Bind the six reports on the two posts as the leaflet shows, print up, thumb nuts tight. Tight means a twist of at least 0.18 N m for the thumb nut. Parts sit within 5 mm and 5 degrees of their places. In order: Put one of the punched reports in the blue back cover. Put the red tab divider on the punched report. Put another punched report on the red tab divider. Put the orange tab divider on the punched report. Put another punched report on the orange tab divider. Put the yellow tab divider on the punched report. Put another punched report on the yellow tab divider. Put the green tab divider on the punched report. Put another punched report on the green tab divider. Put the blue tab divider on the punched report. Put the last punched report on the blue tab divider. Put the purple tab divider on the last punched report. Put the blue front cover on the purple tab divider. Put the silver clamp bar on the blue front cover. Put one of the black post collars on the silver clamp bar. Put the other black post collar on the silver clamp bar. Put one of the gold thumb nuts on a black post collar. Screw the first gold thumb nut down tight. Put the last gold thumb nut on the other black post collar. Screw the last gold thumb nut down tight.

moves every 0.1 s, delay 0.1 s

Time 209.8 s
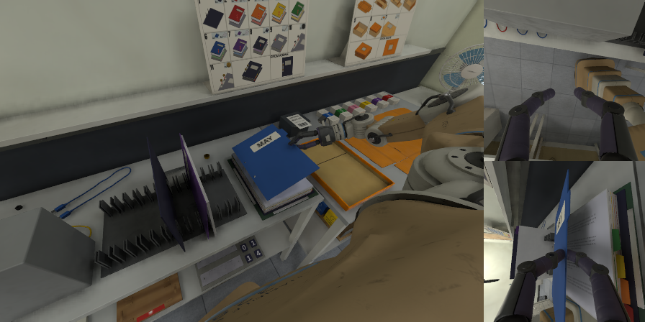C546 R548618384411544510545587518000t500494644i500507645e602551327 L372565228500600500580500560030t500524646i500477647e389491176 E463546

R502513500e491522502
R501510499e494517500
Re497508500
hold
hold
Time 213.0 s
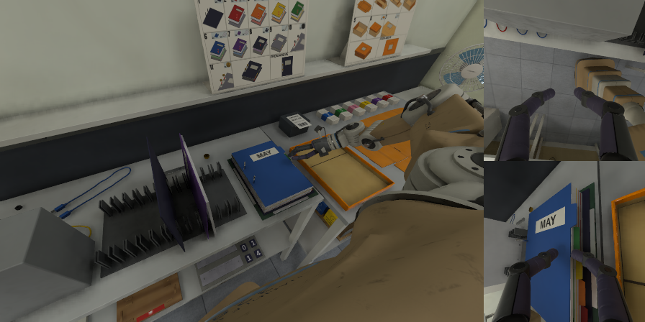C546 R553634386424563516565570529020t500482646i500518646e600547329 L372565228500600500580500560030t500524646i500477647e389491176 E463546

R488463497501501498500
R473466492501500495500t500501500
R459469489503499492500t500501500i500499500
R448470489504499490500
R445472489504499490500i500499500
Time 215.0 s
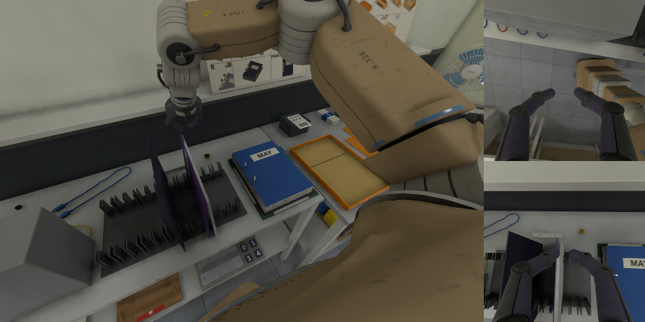C546 R450586367478587544590501543014t500484646i500515647e516513328 L373565228500600500580500560030t500524646i500477647e390491176 E463546

R503499500
R503499501
hold
hold
hold
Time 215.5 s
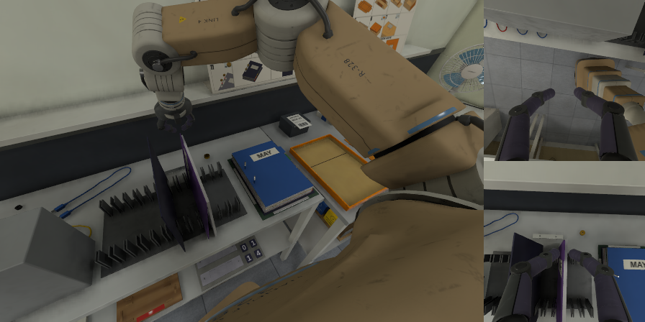C546 R449586367479587545590500543014t500484646i500515647e515513328 L373565228500600500580500560030t500524646i500477647e390491176 E463546

hold
R504499501
R505500501
hold
R503499500
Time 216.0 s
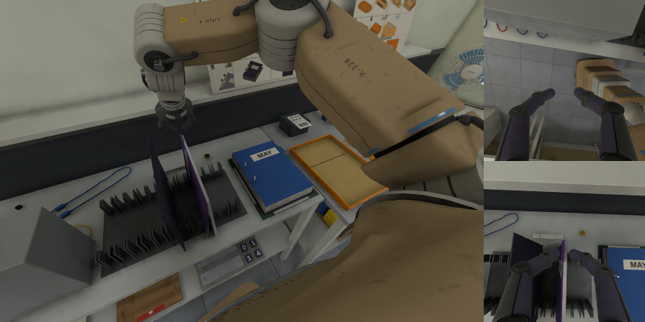C546 R449586368479587545590500543014t500484646i500515647e516513329 L373565228500600500580500560030t500524646i500477647e390491176 E463546

hold
hold
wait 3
R502508498
R502517498
R502517498
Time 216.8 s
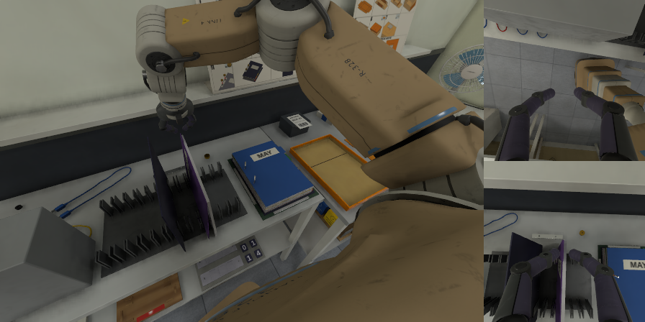C546 R450589368478587545590500543014t500484646i500515647e516515330 L373565228500600500580500560030t500524646i500477647e390491176 E463546

R502513499
R500508498
R498504497
R495501496
R493500495
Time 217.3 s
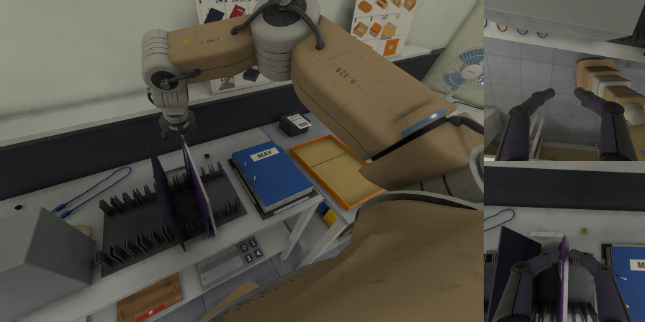C546 R449595367479587545590500543014t500484646i500515647e514518329 L373565228500600500580500560030t500524646i500477647e390491176 E463546

R493499495
R493499495
R493499495
R493499495
R494498496
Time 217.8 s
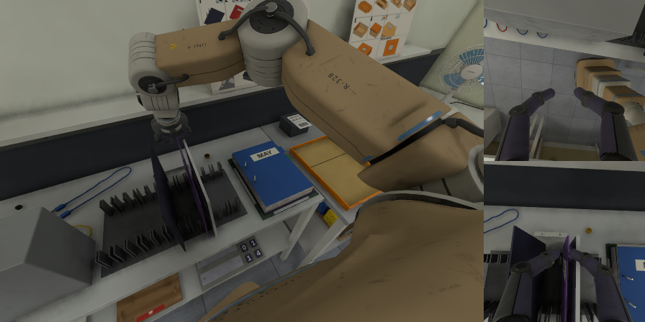C546 R444595365479587545590500543014t500484646i500515647e511519327 L373565228500600500580500560030t500524646i500477647e390491176 E463546

R495498497
R498498498
hold
R502498499
hold
hold
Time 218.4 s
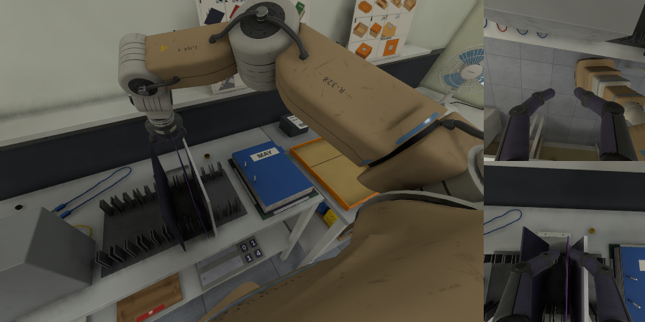C546 R441595363479587545590500543014t500484646i500515647e508519325 L373565228500600500580500560030t500524646i500477647e390491176 E463546

R502491499
R503484498501500501500
R509486492500500501500
R517491486499500502500
R523496480499499503500
